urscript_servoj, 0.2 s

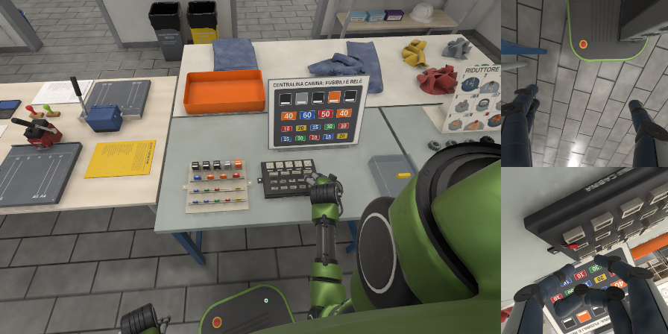R joints 28 -18 114 -30 -56 -59, 458 -436 872, 78 -14 -60, 40 86 32, 6, tips 0 -23 145, 12 22 146, -12 -21 97. L joints 10 -38 111 -12 -108 -16, 129 253 720, 4 2 -100, -99 11 -4, 126, tips 0 75 145, 12 -74 147, -12 -74 147. Torso joints 662. Base. Head -21 56. Camera 97 -25 1655, 52 -20 -83, -35 -94 0
servoj([0.4934, -0.3203, 1.9823, -0.5205, -0.9851, -1.0339]) # right
rq_move(243) # right
set_thumb([0.000, -0.023, 0.145]) # right
set_index([0.012, 0.022, 0.146]) # right
set_middle([-0.012, -0.021, 0.097]) # right
servoj([0.1756, -0.6678, 1.9293, -0.2071, -1.8915, -0.2802]) # left
rq_move(0) # left
set_thumb([0.000, 0.075, 0.145]) # left
set_index([0.012, -0.074, 0.147]) # left
set_middle([-0.012, -0.074, 0.147]) # left
set_torso([0.662])
set_base([0.000, 0.000, 0.0000])
set_head([-0.3605, 0.9811])

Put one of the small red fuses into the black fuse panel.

servoj([0.4415, -0.2448, 2.0026, -0.5677, -1.2078, -1.1835]) # right
rq_move(244) # right
set_index([0.012, 0.022, 0.147]) # right
set_head([-0.3617, 0.9818])
